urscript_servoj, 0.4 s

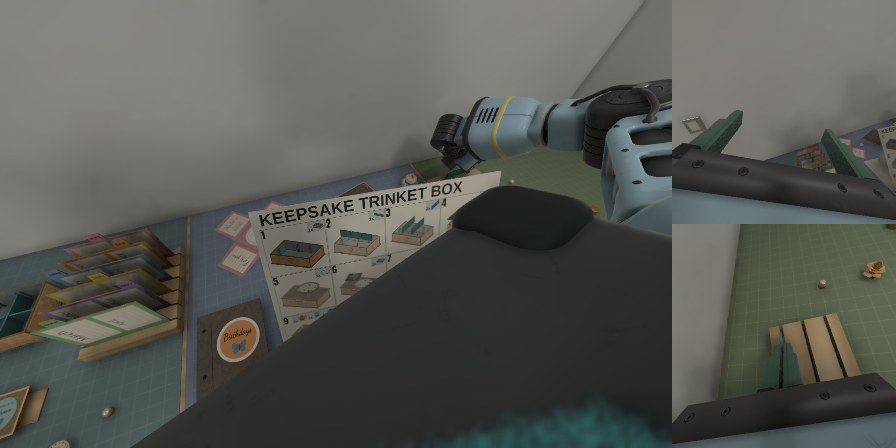R joints 113 72 -121 77 -126 75 119, 426 -718 42, -11 -67 -73, -99 16 0, 2. L joints 49 64 55 123 -77 85 -16, 338 432 551, 87 -48 -7, -47 -79 -39, 110. Torso joints 434. Base. Head -34 53. Camera 160 -42 534, 50 -34 -80, -56 -83 0
servoj([1.9721, 1.2574, -2.1157, 1.3402, -2.1918, 1.3126, 2.0833]) # right
rq_move(251) # right
servoj([0.8491, 1.1084, 0.9544, 2.1480, -1.3397, 1.4801, -0.2775]) # left
rq_move(0) # left
set_torso([0.434])
set_base([0.000, 0.000, 0.0000])
set_head([-0.5993, 0.9204])

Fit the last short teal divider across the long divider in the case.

servoj([2.0006, 1.2779, -2.1016, 1.3646, -2.1988, 1.3462, 2.0615]) # right
rq_move(255) # right
set_head([-0.5977, 0.9198])
